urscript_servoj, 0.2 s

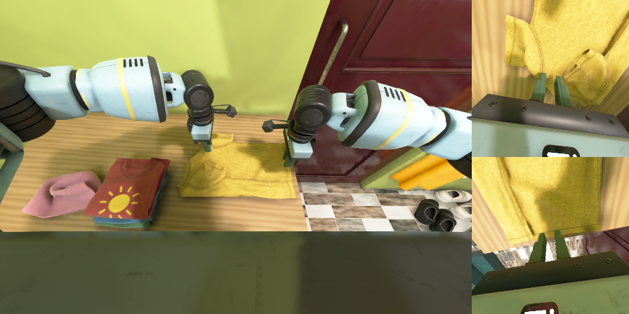R joints 105 41 -88 111 82 -89 -18, 455 -166 57, -1 -1 -100, 100 -2 -1, 18. L joints 119 24 -105 92 93 -77 -23, 517 96 57, 0 1 -100, -100 2 0, 18. Torso joints 420. Base. Head 0 56. Camera 178 0 485, 56 0 -83, 0 -100 0
servoj([1.8412, 0.7077, -1.5396, 1.9447, 1.4272, -1.5514, -0.3174]) # right
rq_move(214) # right
servoj([2.0787, 0.4131, -1.8349, 1.6091, 1.6250, -1.3404, -0.4071]) # left
rq_move(214) # left
set_torso([0.420])
set_base([0.000, 0.000, 0.0000])
set_head([0.0000, 0.9758])

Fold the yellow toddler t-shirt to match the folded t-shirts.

servoj([1.8589, 0.7002, -1.5256, 1.9166, 1.4474, -1.5678, -0.3400]) # right
servoj([2.0909, 0.4108, -1.8210, 1.5991, 1.6389, -1.3600, -0.4178]) # left
set_base([0.000, 0.000, -0.0004])
set_head([0.0000, 0.9735])
